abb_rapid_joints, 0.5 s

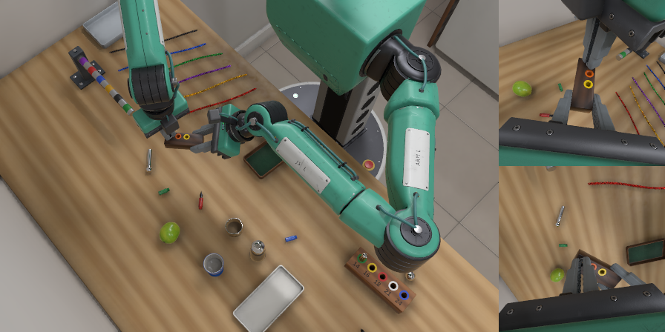R joints 133 13 -126 95 -47 70 154, 560 -33 1023, -1 -1 -100, -100 9 1, 5. L joints 99 42 -92 131 58 -56 -122, 517 18 1000, 54 -55 -64, -71 -70 1, 31. Torso joints 531. Camera 755 493 2051, -25 -30 -92, -76 65 -1
T_ROB_R: MoveAbsJ [133.3,13.3,-126.3,94.7,-46.5,69.5,154.0], vmax, fine, tool0;
T_ROB_R: g_MoveTo 5.0;
T_ROB_L: MoveAbsJ [99.0,41.5,-91.6,131.3,57.7,-55.8,-122.3], vmax, fine, tool0;
T_ROB_L: g_MoveTo 31.2;
Set_torso [531.4];

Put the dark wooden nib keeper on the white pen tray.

T_ROB_R: MoveAbsJ [133.3,13.3,-126.3,94.5,-46.3,69.6,154.2], vmax, fine, tool0;
T_ROB_R: g_MoveTo 16.2;
T_ROB_L: MoveAbsJ [99.0,41.4,-91.6,131.2,57.7,-55.9,-122.1], vmax, fine, tool0;
T_ROB_L: g_MoveTo 0.0;
